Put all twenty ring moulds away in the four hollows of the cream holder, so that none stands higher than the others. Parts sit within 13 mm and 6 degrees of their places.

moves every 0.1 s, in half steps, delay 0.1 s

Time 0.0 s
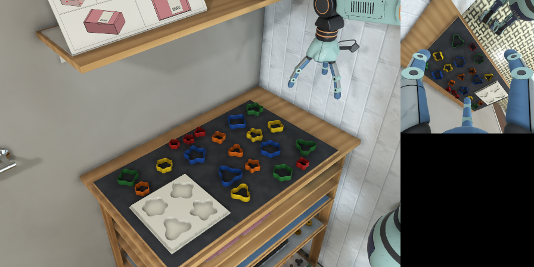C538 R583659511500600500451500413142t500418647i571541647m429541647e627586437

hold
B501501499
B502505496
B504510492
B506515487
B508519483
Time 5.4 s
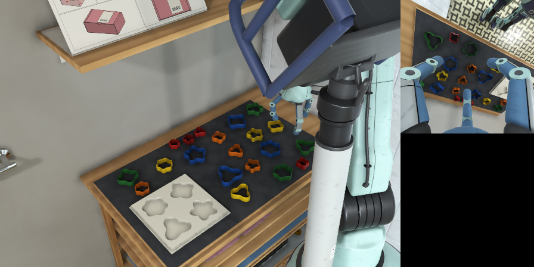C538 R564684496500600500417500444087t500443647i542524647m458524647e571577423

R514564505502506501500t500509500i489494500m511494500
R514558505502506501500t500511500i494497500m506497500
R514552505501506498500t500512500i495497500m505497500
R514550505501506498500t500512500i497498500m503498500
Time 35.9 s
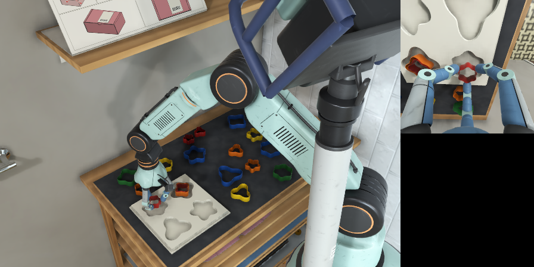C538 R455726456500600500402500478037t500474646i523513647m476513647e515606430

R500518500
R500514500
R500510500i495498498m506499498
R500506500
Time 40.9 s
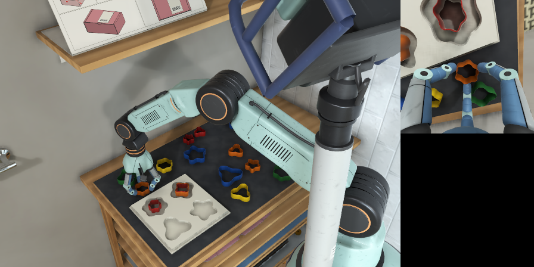C538 R442731477500600500402500520045t500469647i527515647m474515647e507625440

Rt500503499i495497498m506497498
Rt500504499
Rm505498499
hold
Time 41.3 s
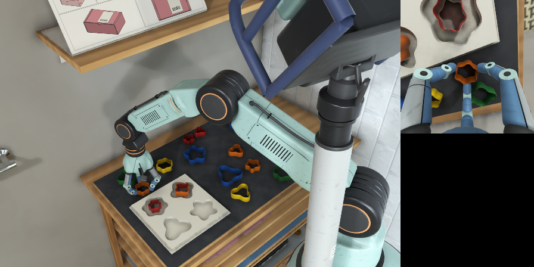C538 R442731477500600500402500520044t500468646i526515646m474514647e507625440

Rm504497498
R500496500
R500490500
R500482500
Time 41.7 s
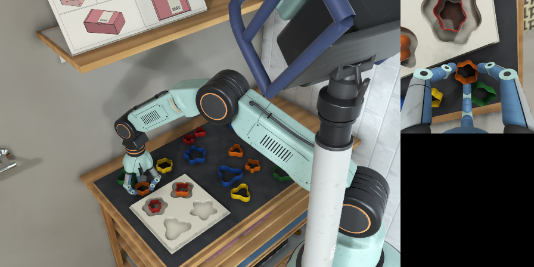C538 R442731477500600500402500520044t500468646i526515646m474514646e507625440

R500474500
R501470498500498500500
R501470496500496500500
R506472490500492500500
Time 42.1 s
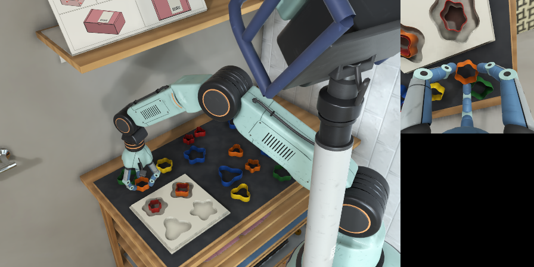C538 R442725477500600500402500519044t500468646i526515646m474514646e508622440

R511472481500488500500
R519478469500480500500
R524488460498474499500
R528496456498472499500
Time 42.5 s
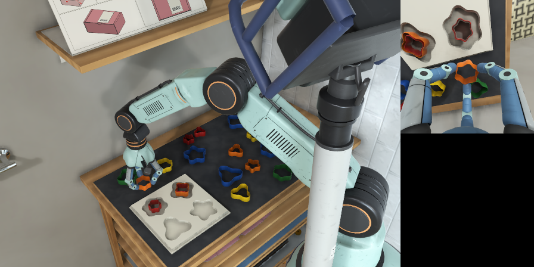C538 R446720472500600500400500507044t500468646i526515646m474514646e511615437

R528502453500470500500
R528506453500468500500
R527510457500470500500
R523512464500476500500
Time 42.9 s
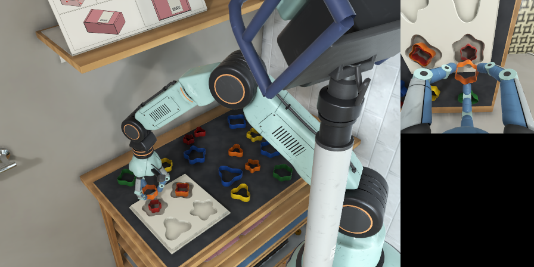C538 R452721462500600500401500484044t500468646i526515646m474514646e514608432

R518512473501484498500
R510508485500490497500i497497499m504498499
R504506493498494499500
hold
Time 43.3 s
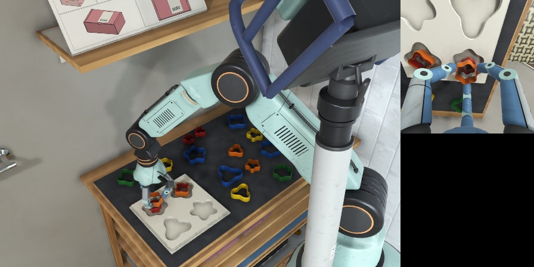C538 R455723457501600500404501473044t500468646i526515646m474514646e515606429

hold
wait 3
R498500499500496500500
R498502499498492499500
R497504500500492497500
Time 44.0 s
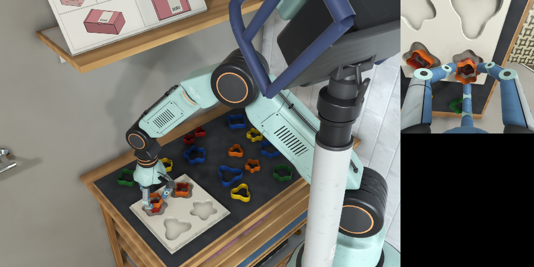C538 R455724456501600500404500470044t500468646i526514646m474514646e515606430

R497508500500494497500
R498512499
R500516500
R500518500
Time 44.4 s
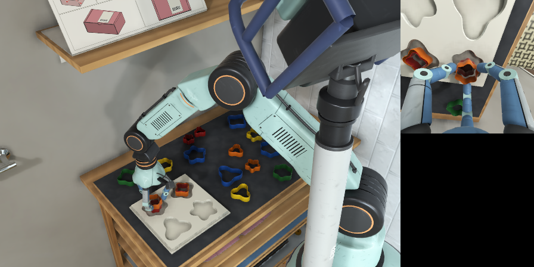C538 R454726456502600499406502467044t500468646i526514646m474514646e514607430

R500518500
R500514500
R500510500
R500506500
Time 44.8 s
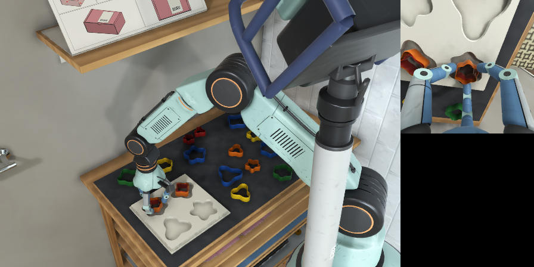C538 R454729456502600500406502467044t500468646i526514646m474514646e512609431

R500504500t500504499m503497499
hold
hold
hold
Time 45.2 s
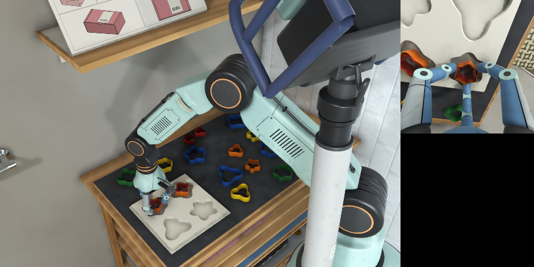C538 R454730456502600500406502467044t500468646i526514646m474514646e512610431

Rt500502499i498499499m502499499
R500502500t500499500i500500501m501500500
Rt500498500i502501500m498501500
Rt500497500i503502500m497502500
hold
Rt500499500i503502500m497502500
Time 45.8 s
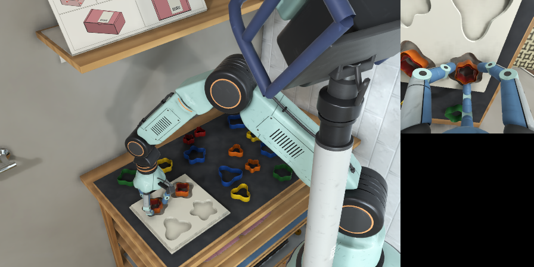C538 R454730456502600499406502467048t500466646i527515647m472515646e512610431

hold
R500496500m499501500
R500492500
R500486500
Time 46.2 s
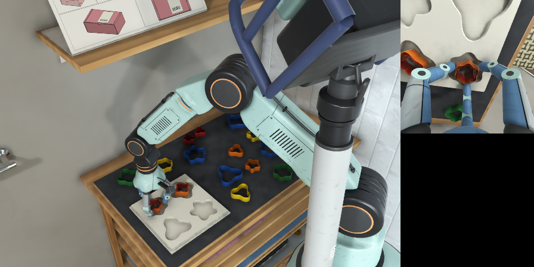C538 R454729456502600500406502467053t500465646i530517647m470517646e512610431

R502480501
R500476503500498500500
R501476508500496500500t500497500i502501500m498502500
R502478523500492500500
